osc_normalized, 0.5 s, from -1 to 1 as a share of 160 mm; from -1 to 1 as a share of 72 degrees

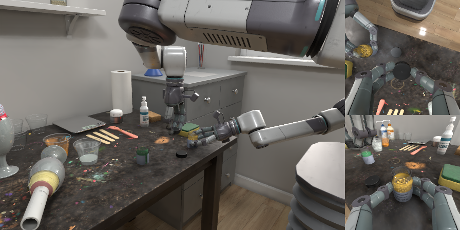R 593 -83 28, 76 53 -37, 58 -82 0, 35, tips 0 -26 145, 12 26 146, -12 26 146. L 595 37 111, -1 0 -100, -24 97 1, 31, tips 0 25 145, 12 -23 147, -12 -24 146. Camera 87 656 404, 61 -73 -29, -76 -64 2

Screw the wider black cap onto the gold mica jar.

[0.000, -0.004, 0.000, 0.000, 0.000, 0.000, 0.69, 0.000, 0.000, 0.000, 0.000, 0.000, 0.000, 0.000, 0.000, 0.000, 0.013, -0.595, -0.068, 0.001, -0.001, -0.061, 0.74, 0.000, 0.000, 0.000, 0.000, 0.000, 0.000, 0.000, 0.000, 0.000]
